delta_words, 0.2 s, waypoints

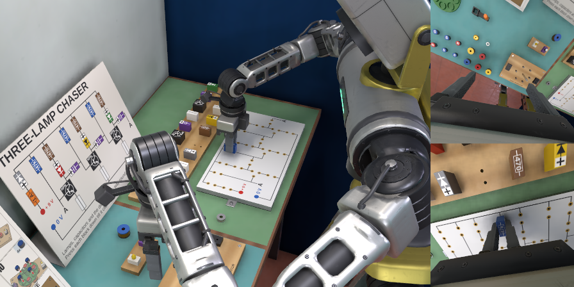R 50 908 1089, 0 100 0, 36 0 93, 15. L -87 697 565, 0 100 0, 12 0 99, 110. Base. Camera 1704, 0 64 77, 100 -1 0

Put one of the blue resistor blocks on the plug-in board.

R left 1 up 1 open 15 L right 0 B500500500
